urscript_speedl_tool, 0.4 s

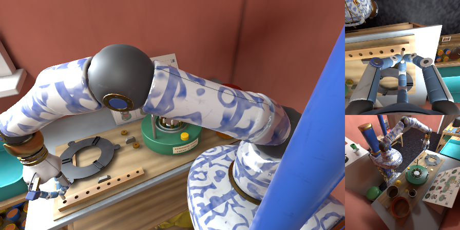R -362 500 318, 0 100 0, -98 0 18, 5, tips 0 -11 146, 9 5 146, -9 5 146. Base. Camera 1366, -2 58 81, 100 3 0

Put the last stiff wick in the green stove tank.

speedl(in_tool([-0.140, -0.081, -0.128, -0.01, 0.00, 0.27]), a=5)
rq_move(255)
set_thumb([0.000, 0.000, 0.000])
set_index([0.000, 0.000, 0.000])
set_middle([0.000, 0.000, 0.000])
set_base([0.000, 0.000, 0.000])
